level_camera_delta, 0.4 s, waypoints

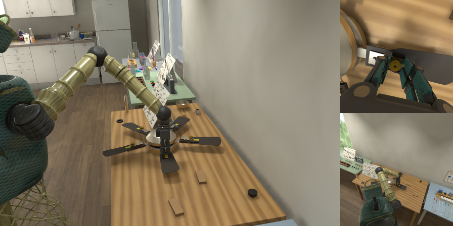R -60 851 1483, 0 100 0, 10 0 -99, 33. Base. Camera 1708, -2 39 92, 100 4 0

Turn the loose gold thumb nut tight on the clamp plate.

R500500503500501500506 B500500500
